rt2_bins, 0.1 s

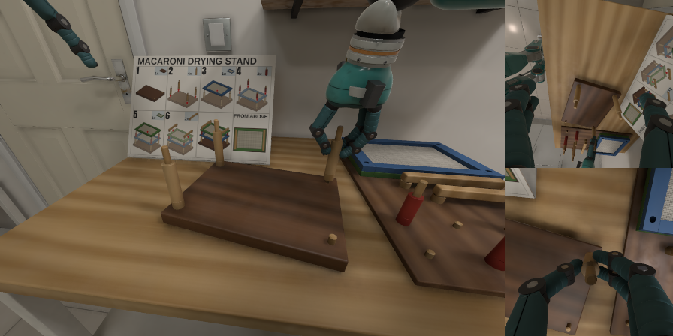R 543 -107 104, 25 3 -97, 14 -99 1, 12, tips 0 -15 146, 12 13 147, -12 14 147. L 455 324 252, 2 -24 -97, 100 10 0, 126, tips 0 75 145, 12 -74 147, -12 -74 147. Base. Head 7 29. Camera 198 11 242, 87 10 -48, 12 -99 0

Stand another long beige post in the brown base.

0 128 128 125 128 128 128 255 128 128 128 128 128 128 128 128 128 128 128 128 128 128 128 0 128 128 128 128 128 128 128 128 128 128 128 128 128 128
